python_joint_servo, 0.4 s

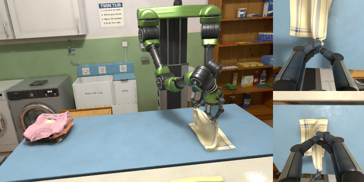R joints -15 36 79 41 -100 111, 646 4 1011, 5 3 -100, 9 -100 -3, 0, tips 0 -5 144, 12 2 146, -12 -3 145. L joints -20 6 122 41 -102 133, 434 5 1001, 0 -8 -100, 8 -99 8, 0, tips 0 -1 143, 12 -1 146, -12 -1 146. Torso joints 668. Base. Camera 1482 -430 1458, -95 7 -31, 9 99 -6
right.servo_j([-0.258, 0.622, 1.374, 0.716, -1.741, 1.935])
right.gripper.move(0.000)
right.move_thumb(0.000, -0.005, 0.144)
right.move_index(0.012, 0.002, 0.146)
right.move_middle(-0.012, -0.003, 0.145)
left.servo_j([-0.354, 0.096, 2.130, 0.713, -1.775, 2.323])
left.gripper.move(0.000)
left.move_thumb(0.000, -0.001, 0.143)
left.move_index(0.012, -0.001, 0.146)
left.move_middle(-0.012, -0.001, 0.146)
torso.move(0.668)
base.move(0.000, 0.000, 0.000)

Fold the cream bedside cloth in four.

right.servo_j([-0.161, 0.596, 1.436, 0.747, -1.830, 1.896])
right.move_thumb(0.000, 0.019, 0.129)
right.move_index(0.012, -0.019, 0.134)
right.move_middle(-0.012, -0.019, 0.135)
left.servo_j([-0.454, 0.136, 2.081, 0.703, -1.681, 2.389])
left.move_thumb(0.000, -0.024, 0.128)
left.move_index(0.012, 0.017, 0.135)
left.move_middle(-0.012, 0.019, 0.134)
